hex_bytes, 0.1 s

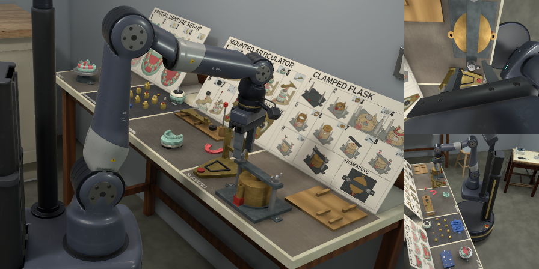R 166 566 1196, 0 100 0, -57 0 -82, 49. Base. Camera 690, 4 41 91, 99 -10 0

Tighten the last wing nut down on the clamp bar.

7CB8047FC8008008008F1800800800
